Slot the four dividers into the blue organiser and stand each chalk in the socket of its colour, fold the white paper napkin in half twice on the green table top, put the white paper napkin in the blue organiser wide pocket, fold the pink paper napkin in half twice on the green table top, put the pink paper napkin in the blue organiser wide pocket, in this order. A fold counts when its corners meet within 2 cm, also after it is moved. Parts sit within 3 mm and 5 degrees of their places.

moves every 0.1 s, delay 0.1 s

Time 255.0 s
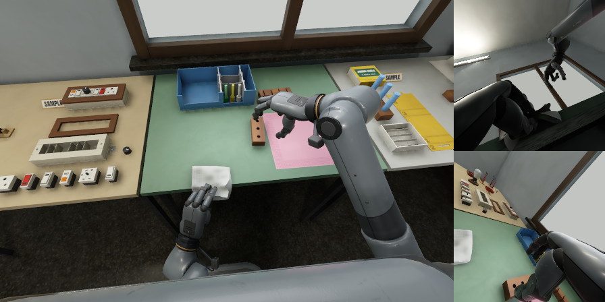C556 R532610348479596520430471566064t517506623i527586624m506587624r487540567e589616253 L491644312535518592501598480002t517466623i524448624m506447624r487460564e441615197

hold
Lt500499500i500501500r500500501
L500499500t500497500i500502500m500501500r500499500
Lr500499498
Lm500502499
L500499500t500497499i500503499r500500498
L499490500499500500500m500503499
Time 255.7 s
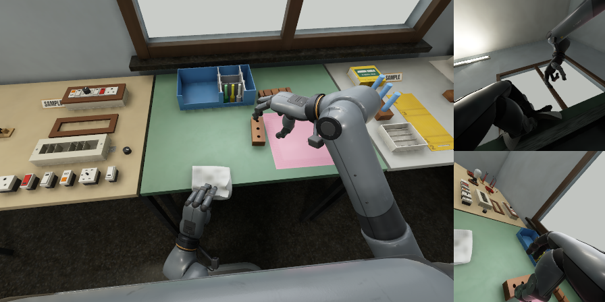C556 R532610348479596520430471566064t517506623i527586624m506587624r487540567e589616253 L491644312535518592501598480001t517465624i524448625m506447624r487459563e441615197

L498478500497500500500m500502500r500500499
L496464501496500500500
L494454503496500500500
L490452513496499500500
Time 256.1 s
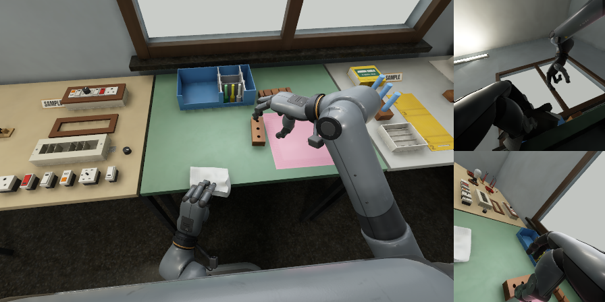C556 R532610348479596520430471566064t517506623i527586624m506587624r487540567e589616253 L490635312535521591501597477000t517465623i524449624m506448624r487459562e441612191

L486456525497499500500
R500500501 L482462536498499500500
L480468542
L481473544499499500500
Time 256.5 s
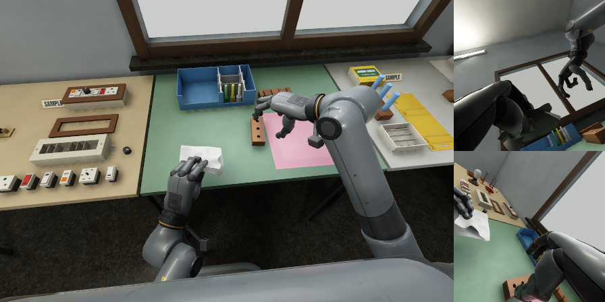C556 R532610348479596520430471566064t517506623i527586624m506587624r487540567e589616253 L484617322534526590501596472000t517465623i524449624m506449624r487459562e442612191

L483474546499498500500
L488478548
L494482551500498500500
L500487554500497500500
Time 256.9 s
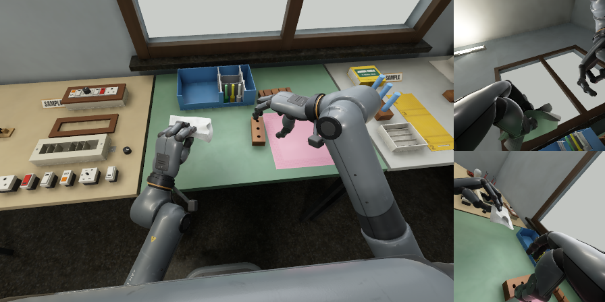C556 R532610348479596520430471566064t517506623i527586624m506587624r487540567e589616254 L477606342533527590501596471000t517465623i524449624m506449624r487459562e443620206

L505491555500496500500
L507493555500497500500
L508495554499497500500e517500552
L506496555498497500500e513497552
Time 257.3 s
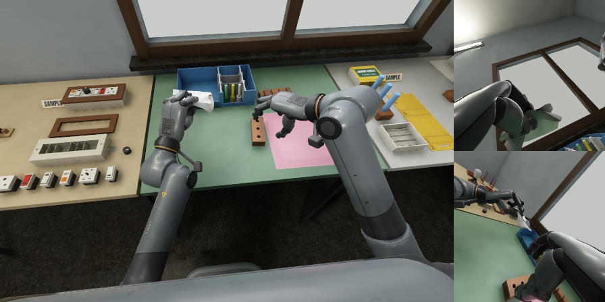C556 R532610348479596520430471566064t517506623i527586624m506587624r487540567e589616253 L478601365529527592503596471000t517465623i524449624m506449624r487459562e451624228

L503498555498498500500e511493552
L500500555497499500500e508490551
L497502555495499499500
L495503550495499499500
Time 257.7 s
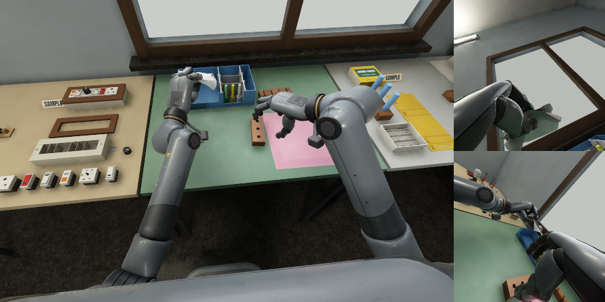C556 R532610348479596520430471566064t517506623i527586624m506587624r487540567e589616253 L479600388527529592503595469000t517465623i524449624m506449624r487459562e455621250

L495503543496500500500
L496502535497500500500
L496502527497499500500
L498502516
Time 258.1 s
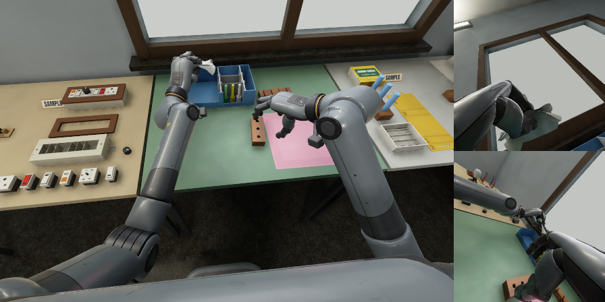C556 R532610348479596520430471566064t517506623i527586624m506587624r487540567e589616253 L477601407528534590504593463000t517465623i524449624m506449624r487459562e454615268

hold
hold
hold
L500501500
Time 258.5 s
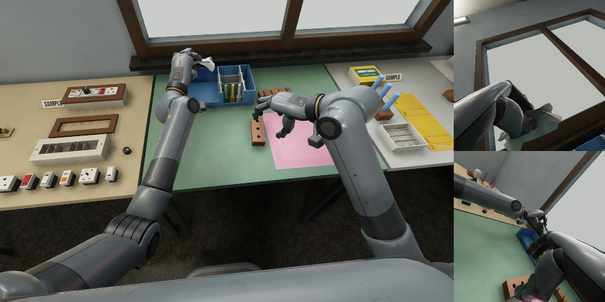C556 R532610348479596520430471566064t517506623i527586624m506587624r487540567e589616253 L476601411527536589504592462000t517465623i524449624m506449624r487459562e454613272

hold
hold
hold
hold
L500508504498500500500e503497504
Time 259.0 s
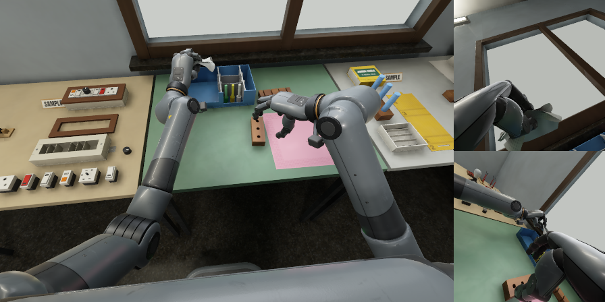C556 R532610348479596520430471566064t517506623i527586624m506587624r487540567e589616253 L476601411527536589504592462000t517465623i524449624m506449624r487459562e454613272

L500517508497500500500e503495508
L500520510496500500500e500494509
L499521510496500499500e498494510
L498521509495500499500e498493510
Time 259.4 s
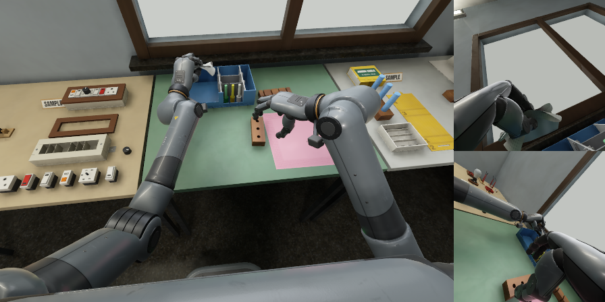C556 R532610348479596520430471566064t517506623i527586624m506587624r487540567e589616253 L476608415527540588505590457000t517465623i524449624m506449624r487459562e454611274

L498522508495500500500e499494510
L499522507495500500500
L500523506495500499500
L500522502493500499500
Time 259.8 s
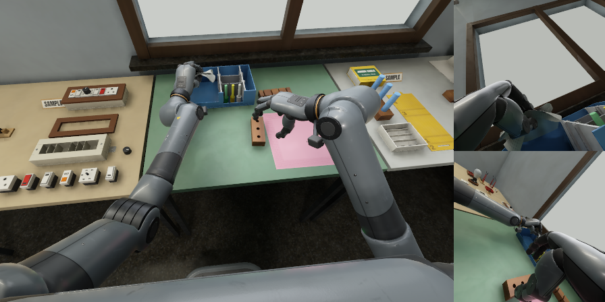C556 R532610348479596520430471566064t517506623i527586624m506587624r487540567e589616253 L476618418528546584505587451000t517465623i524449624m506449624r487459562e454608279

L500521497491500499500
L501521493490500499500
L501519492489500499500
L500517494490500499500
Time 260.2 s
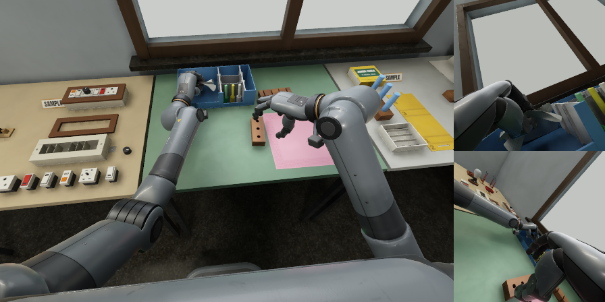C556 R532610348479596520430471566064t517506623i527586624m506587624r487540567e589616253 L476628417529556578507580440000t517465623i524449624m506449624r487459562e456608278

L500514495492500499500
hold
L500502499
hold
